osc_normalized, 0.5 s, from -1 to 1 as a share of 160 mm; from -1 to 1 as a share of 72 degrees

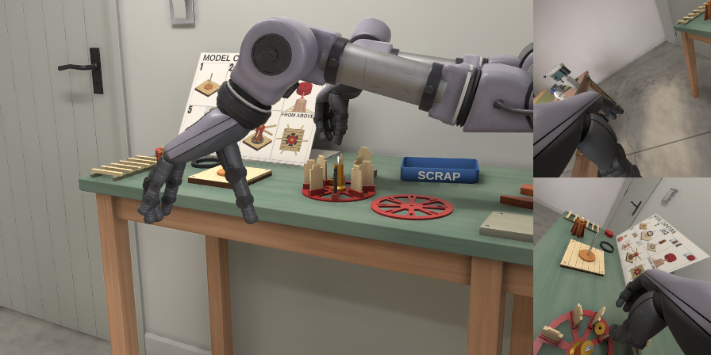R 540 -363 926, 0 1 -100, 69 -72 0, 29, tips 16 25 124, 22 69 126, 5 69 125, -13 69 122, -33 70 109. L 589 235 947, 0 0 -100, -100 0 0, 96, tips 15 12 123, 26 -105 124, 5 -106 125, -16 -106 122, -40 -102 103. Base. Camera 297 950 1190, 27 -93 -25, -96 -28 -3

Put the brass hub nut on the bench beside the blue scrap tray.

[0.007, -0.004, -0.027, 0.000, 0.000, -0.019, 0.43, -0.003, 0.007, 0.000, 0.000, 0.000, 0.000, 0.000, -0.007, -0.001, 0.000, 0.000, 0.000, 0.000, 0.000, 0.000, 0.000, 0.000, 0.000, 0.000, 0.000, 0.000, -1.00, 0.000, 0.000, 0.000, 0.000, 0.000, 0.000, 0.000, 0.000, 0.000, 0.000, 0.000, 0.000, 0.000, 0.000, 0.000, 0.000, 0.000, 0.000]
